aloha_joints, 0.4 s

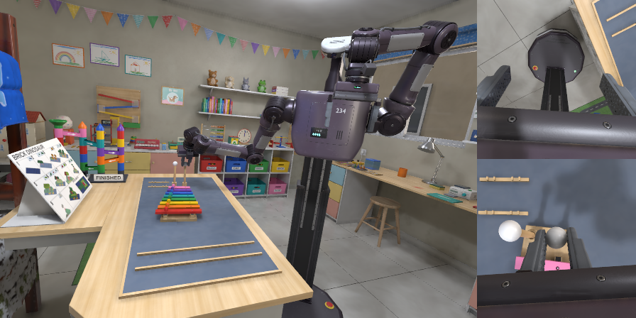R joints -34 17 68 103 47 -100 34, -17 -696 167, -39 -33 -86, -64 77 0, 24. L joints 164 13 -124 109 -50 63 -173, 375 28 472, 0 0 -100, 0 -100 0, 110. Torso joints 781. Base. Camera 1135 -108 484, -95 -24 -20, -26 96 10
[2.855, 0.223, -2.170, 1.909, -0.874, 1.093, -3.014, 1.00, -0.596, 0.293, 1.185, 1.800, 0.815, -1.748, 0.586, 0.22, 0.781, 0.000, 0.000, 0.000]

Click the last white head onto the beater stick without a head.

[2.854, 0.215, -2.166, 1.902, -0.874, 1.097, -3.011, 1.00, -0.564, 0.277, 1.181, 1.769, 0.814, -1.716, 0.572, 0.00, 0.780, 0.000, 0.000, 0.000]
